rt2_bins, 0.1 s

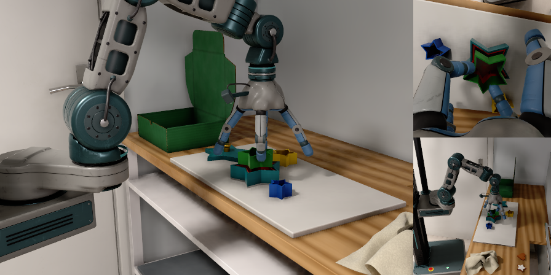R 479 -275 82, 0 0 -100, 80 59 0, 41, tips 0 -29 157, 99 0 155, 0 30 157, -102 0 154. Base. Camera -392 -979 410, 68 69 -26, 70 -71 -3

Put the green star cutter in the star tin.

0 128 128 124 128 128 127 213 128 128 128 128 128 128 128 128 128 128 128 128 128 128 128
